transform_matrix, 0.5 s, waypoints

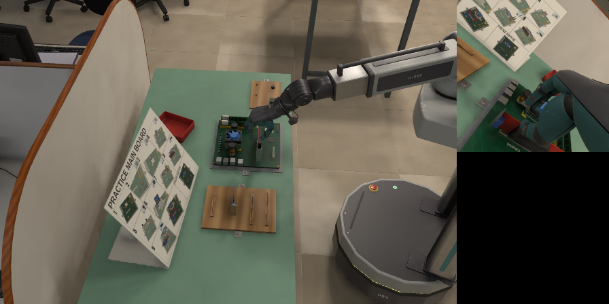R 619 413 116, 11 7 -99, 93 35 12, 25, tips 15 28 122, 23 67 123, 7 67 123, -8 31 78, -18 32 70. Base. Camera 192 1525 1228, 31 -63 -71, -90 -43 0
matrix: -0.360 0.927 0.105 0.619 0.933 0.355 0.067 0.413 0.025 0.122 -0.992 0.116; gripper: 0.025; thumb: 0.015 0.028 0.122; index: 0.023 0.067 0.123; middle: 0.007 0.067 0.123; ring: -0.008 0.031 0.078; little: -0.018 0.032 0.070
base: 0.000 0.000 0.000

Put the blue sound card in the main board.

matrix: -0.363 0.920 0.146 0.601 0.930 0.350 0.109 0.620 0.049 0.175 -0.983 0.107; thumb: 0.015 0.027 0.121; index: 0.023 0.068 0.123; middle: 0.006 0.067 0.123
